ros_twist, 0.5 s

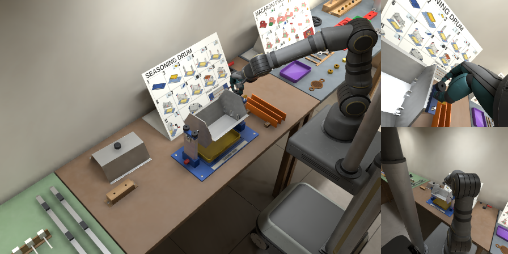R 418 221 188, -1 0 -100, 96 -28 -1, 17, tips 13 19 105, 13 60 105, 6 37 62. Base. Camera -236 1101 1116, 50 -48 -72, -70 -72 -1

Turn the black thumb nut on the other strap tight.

twist: {linear: {x: 0.000, y: -0.001, z: 0.000}, angular: {x: 0.00, y: 0.00, z: 1.29}}
gripper: {position: 0.017}
thumb: {thumb_x: 0.000, thumb_y: 0.000, thumb_z: 0.000}
index: {index_x: 0.000, index_y: 0.000, index_z: 0.000}
middle: {middle_x: 0.000, middle_y: 0.000, middle_z: 0.000}
cmd_vel: {linear: {x: 0.000, y: 0.000}, angular: {z: 0.000}}
